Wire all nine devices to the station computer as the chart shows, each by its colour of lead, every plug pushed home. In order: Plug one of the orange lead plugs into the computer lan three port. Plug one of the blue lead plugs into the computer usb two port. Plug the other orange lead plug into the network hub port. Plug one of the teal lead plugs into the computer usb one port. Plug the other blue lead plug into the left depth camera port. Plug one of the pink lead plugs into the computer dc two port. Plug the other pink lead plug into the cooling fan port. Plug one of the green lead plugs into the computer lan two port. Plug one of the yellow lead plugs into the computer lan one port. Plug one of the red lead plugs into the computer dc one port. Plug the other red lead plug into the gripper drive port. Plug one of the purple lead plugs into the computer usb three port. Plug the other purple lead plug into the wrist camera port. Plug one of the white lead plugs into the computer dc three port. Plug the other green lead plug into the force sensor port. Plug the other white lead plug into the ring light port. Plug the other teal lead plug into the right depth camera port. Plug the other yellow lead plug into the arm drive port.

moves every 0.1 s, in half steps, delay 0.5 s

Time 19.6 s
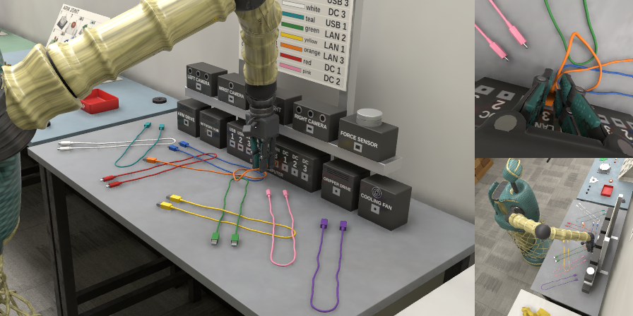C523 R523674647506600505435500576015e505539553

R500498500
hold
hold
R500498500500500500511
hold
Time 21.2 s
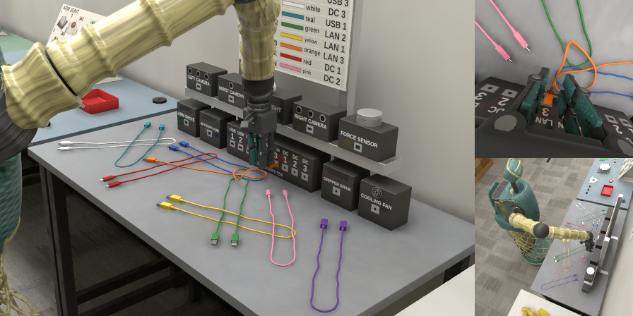C523 R520669644507600506433500574026e504534549

R441506590500446502500
R439504593500446502500
R439504593500446500500e489542569
R439504593502446500500
R441506592502446502500
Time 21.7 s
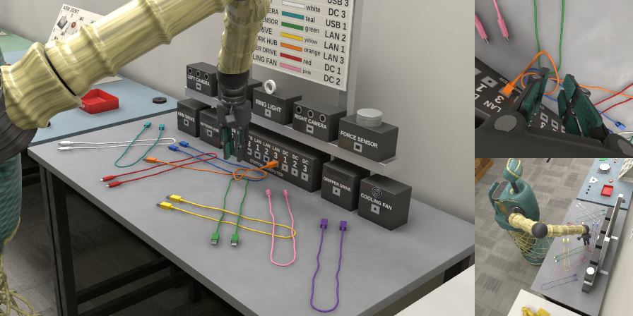C523 R502666650504600509406501534026e504534550

R443510590502446500530e481550572
R443516588500446500500e479558572
R446522584500448500500
R453528573502452500500
R461528556502462500500
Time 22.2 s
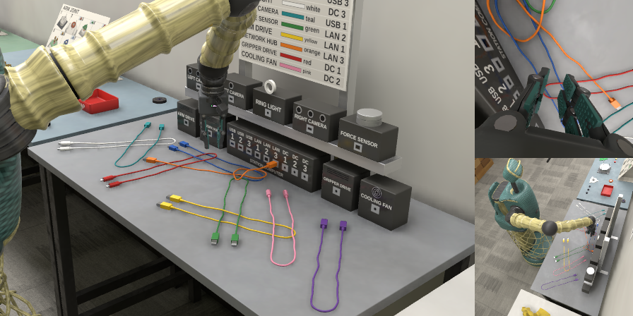C523 R486668674499600508401500483026e501545569

R476524537502474500500
R488516521502486500500
R495506509502494500500
hold
hold
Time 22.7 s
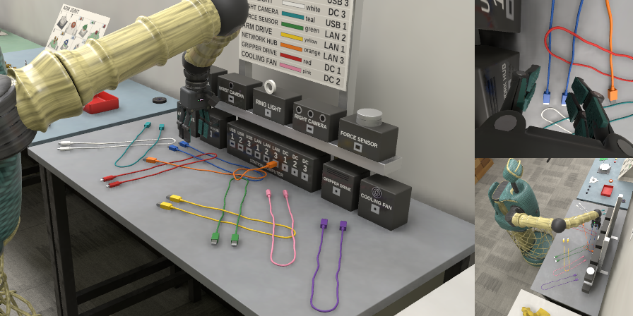C523 R472672698495600506421500438056e494559589

hold
hold
hold
R502500498
Re506506495
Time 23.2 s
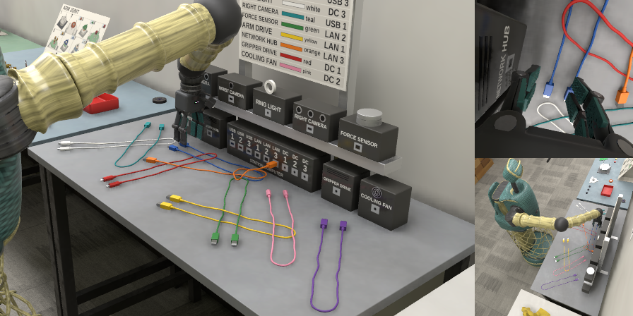C523 R468676703494600506430500428056e491564594

hold
hold
hold
R502506504500500500472
R505516508500498502500
R505522506
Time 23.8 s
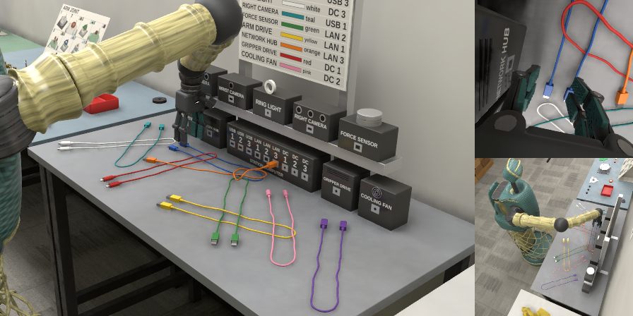C523 R468676703494600506430500428056e492564594

R500524502
R498520500
R500516500
R502510500
R500506498
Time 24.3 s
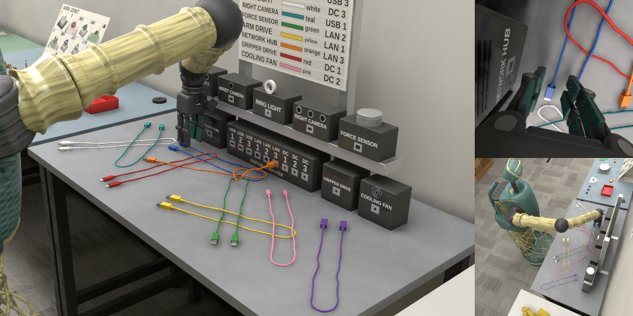C523 R469678704493600506431500428029e492566594

hold
hold
hold
R500500500500500500472
hold
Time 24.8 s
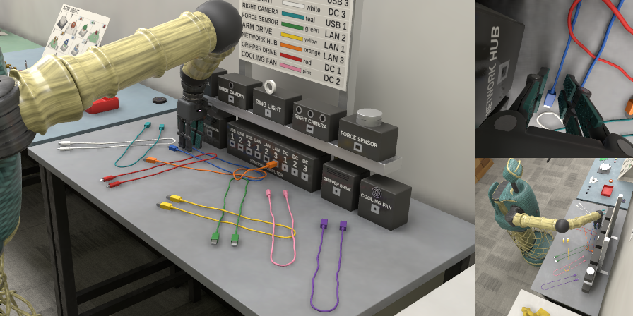C523 R469683704493600506431500428028e492569596

hold
hold
hold
R500500500
hold
hold
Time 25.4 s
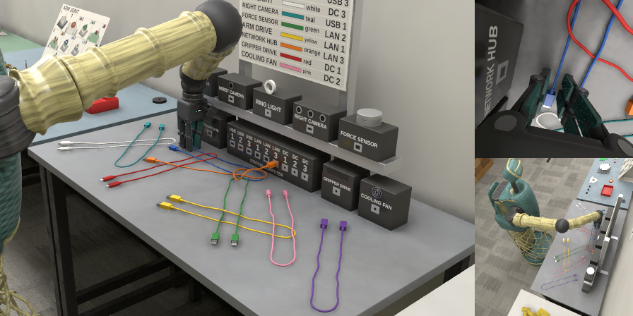C523 R469683704493600506431500428015e492569595

R513490487500504500500
R527476471500512500500e521478468
R528448463500528500500e520454458
R520432462500544500500e510434459
R515440464498554500500e504434463
R514462462498556500500e501444470
R518486460498556500500e499454474
R520494460500554500500e498460478
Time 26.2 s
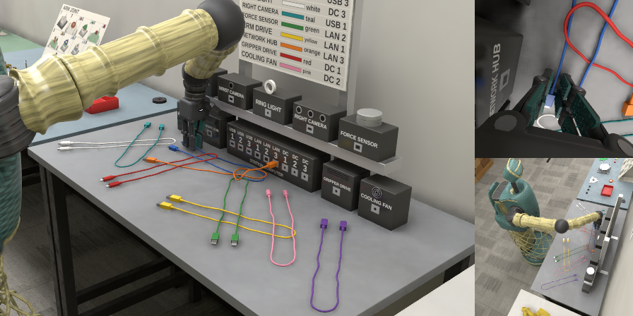C523 R472681701493600507428500431015e494566592

R518496460500554500500e496460480
R518496460498556500500e492460483
R518496462498556500500e490462485
R518498462500554500500e489462487
R518496460500554500500e487460487
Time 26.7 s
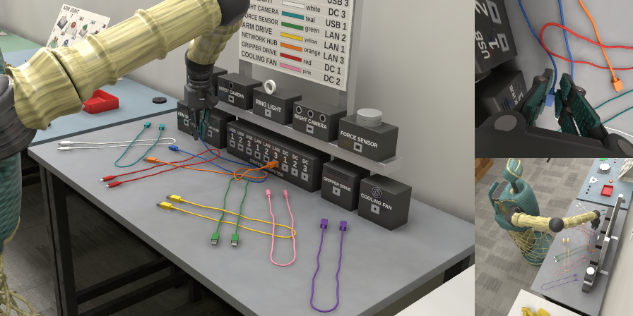C523 R477669690497600509404500472015e495551583

R516496460498556500500e485460487
R518496460498556500500e481462492
R520500462498554500500e481466494
R521512470500550500500e486480501
R522526478500542498500e489494511
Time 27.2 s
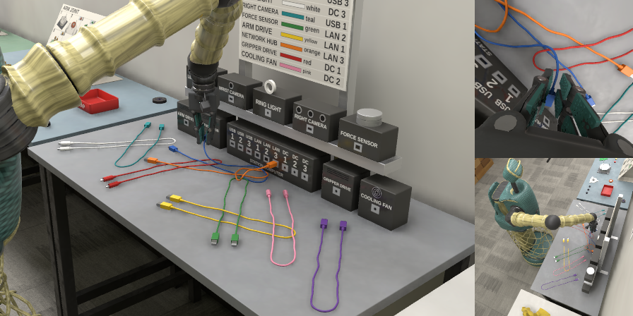C523 R482668680502600510403500523015e494540577

R519534492498526498500
R515532505
R507518505500502500500
hold
hold
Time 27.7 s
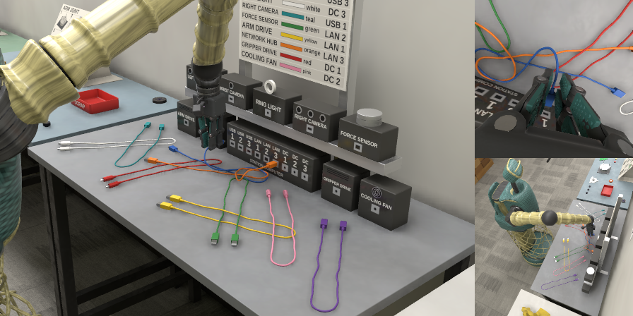C523 R487668670506600507427499568015e489531575

R500498500
hold
R504500504
R520500516
R533500531502500500500
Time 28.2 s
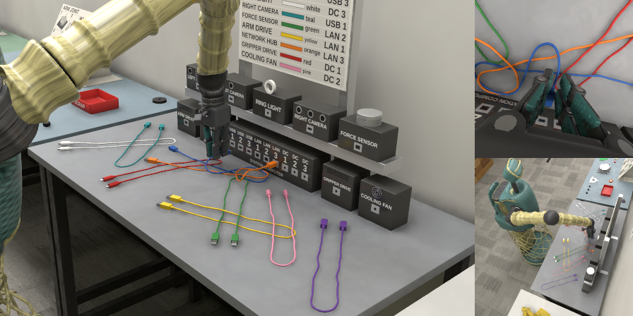C523 R491675669507600506435500576015e489534579

R533502529
R524500520
R516496515
R511498513e504510504
Re502506502
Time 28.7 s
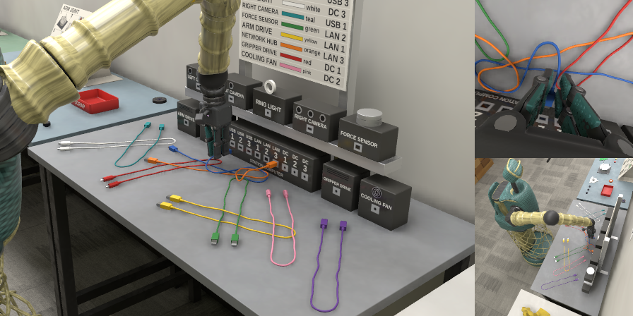C523 R492674670507600506435500576015e489535579

R507500505502500498500
hold
hold
R507500507
R509500509
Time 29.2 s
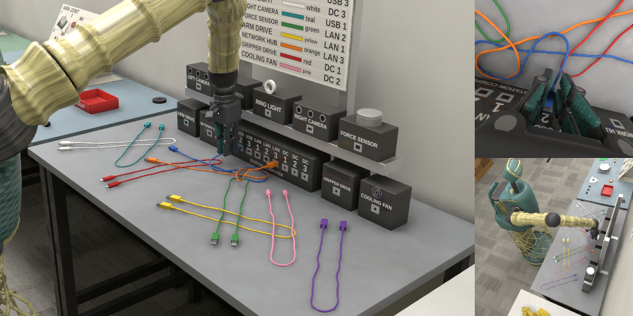C523 R498675675506600506435500576015e491539580

hold
hold
hold
hold
R505500506
R507500505
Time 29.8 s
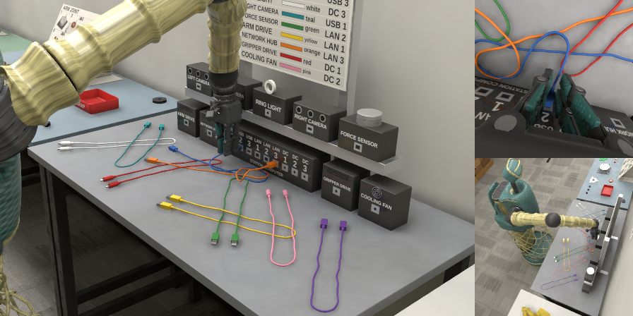C523 R499675676506600506436500576015e491540581

R509500507
R509500509
R511500509
R511500511
hold
hold
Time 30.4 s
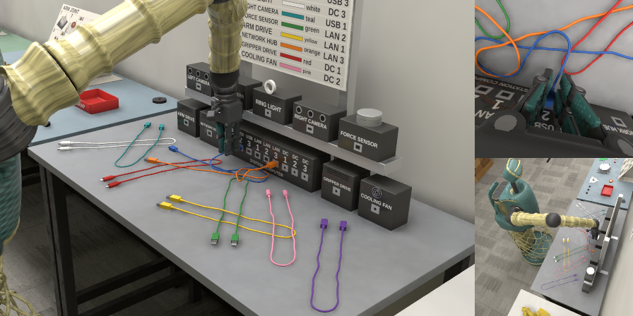C523 R499675676507600506436500576015e491540581

R507500507
R504500504
hold
hold
R500500502500500500500
hold
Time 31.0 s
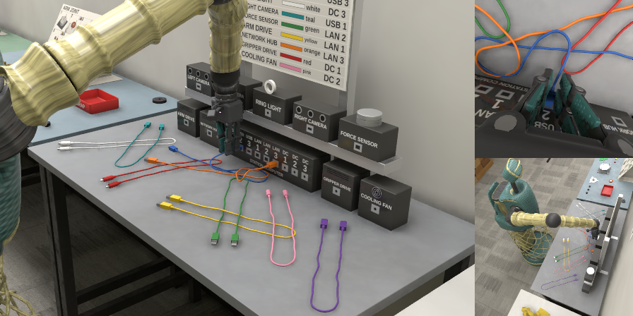C523 R499674676506600505436500576015e491540581

hold
hold
R500500500
hold
hold
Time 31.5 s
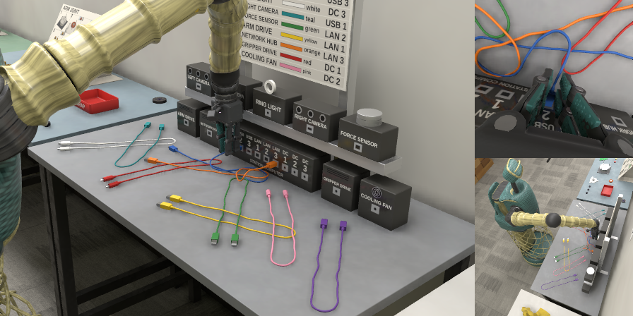C523 R499675676506600506436500576015e491540581

hold
R500500500500500500511
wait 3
R496494498
R487476491502498498500
R478462482502492498500
R467464471500472498500
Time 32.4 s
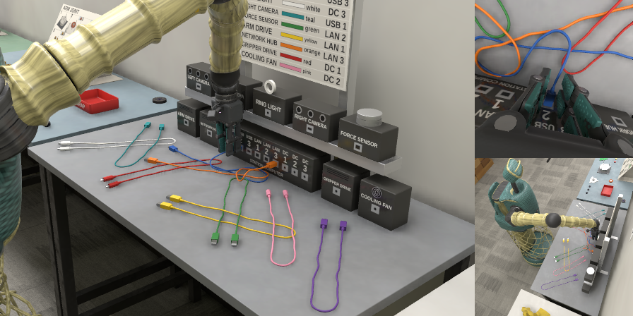C523 R500675676506600506435500576023e491540581

R459476468500452500500e516482458
R459488468500442500500e524496457
R459492472498442500500e524504463
R454494483498442500500
R451498491498442502500
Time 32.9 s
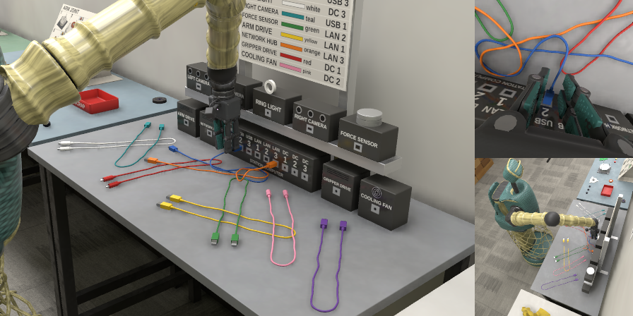C523 R497670675507600507433500575026e490535578

R449502497498442502500
R450504503500442500500e514524499
R449506509500442500500
R447506509500442502500
R447506511500442500500
